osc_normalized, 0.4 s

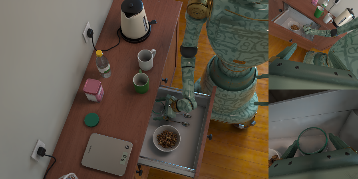R 405 -375 61, 11 -82 -57, -99 -14 1, 103. L 359 89 437, -9 -77 -63, -96 -11 27, 110. Camera 1108 -139 1808, -41 -20 -89, -28 96 -9

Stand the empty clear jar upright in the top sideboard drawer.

[-0.011, 0.123, 0.239, 0.000, 0.000, 0.000, -0.87, 0.000, 0.000, 0.000, 0.000, 0.000, 0.000, -1.00]
